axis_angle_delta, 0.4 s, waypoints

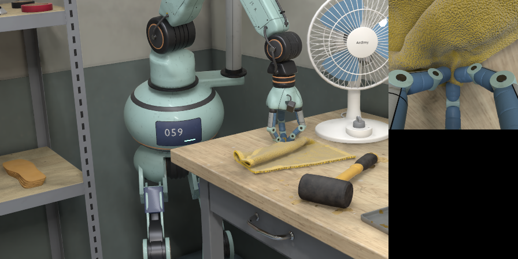R 386 252 813, 1 0 -100, -55 -83 -1, 5, tips 0 -11 143, 9 5 141, -9 5 141. Camera 1977 -165 1337, -95 11 -28, 12 99 -5

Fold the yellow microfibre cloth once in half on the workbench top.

position: 0.3 0.1 -0.2; rotation: 0.78 0.51 0.36 0.3; gripper: 1.8; thumb: 0.0 2.2 -1.5; index: -2.7 -1.4 -2.2; middle: 2.7 -1.5 -2.2
